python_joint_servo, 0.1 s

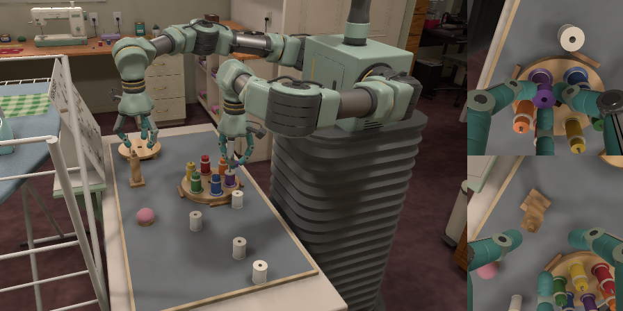R joints 103 9 -107 51 -104 105 0, 633 -87 156, -1 0 -100, -99 -12 1, 52, tips 0 -34 146, 30 17 146, -29 17 146. L joints 99 22 -95 117 -116 103 119, 400 51 121, 0 1 -100, 54 84 0, 18, tips 0 17 146, 16 -8 146, -15 -8 146. Torso joints 366. Base. Camera 723 910 638, -31 -82 -48, -94 34 2
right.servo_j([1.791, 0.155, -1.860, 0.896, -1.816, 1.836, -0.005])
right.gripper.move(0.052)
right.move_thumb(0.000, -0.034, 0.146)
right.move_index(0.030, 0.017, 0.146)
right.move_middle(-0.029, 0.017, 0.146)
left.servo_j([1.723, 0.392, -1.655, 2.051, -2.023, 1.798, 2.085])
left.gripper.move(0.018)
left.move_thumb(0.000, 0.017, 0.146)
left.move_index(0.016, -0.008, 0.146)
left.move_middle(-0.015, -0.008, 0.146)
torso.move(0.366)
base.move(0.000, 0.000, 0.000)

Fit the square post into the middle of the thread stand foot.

right.servo_j([1.761, 0.083, -1.888, 0.698, -1.807, 1.850, -0.176])
left.servo_j([1.711, 0.332, -1.651, 2.004, -2.030, 1.794, 2.101])
left.gripper.move(0.004)
left.move_thumb(0.000, 0.009, 0.143)
left.move_index(0.005, -0.003, 0.141)
left.move_middle(-0.004, -0.001, 0.141)
